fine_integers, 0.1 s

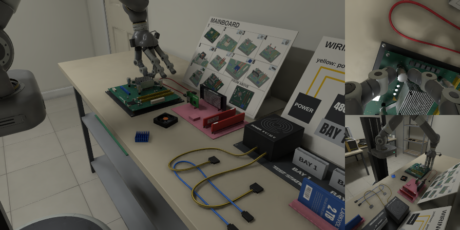R 599 226 60, 6 -16 -98, 34 -92 17, 16, tips 0 -22 176, 30 109 169, 0 18 178, -30 110 168. Camera 143 -760 434, 44 76 -47, 86 -51 -2
59877,22596,5958,29241,5202,513,1623,0,-2182,17599,3034,10900,16915,0,1771,17818,-3034,11005,16803

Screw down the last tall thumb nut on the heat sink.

59805,22522,5943,27272,12048,1106,2076,0,-2389,17600,3034,11000,16815,0,2071,17818,-3034,11063,16767
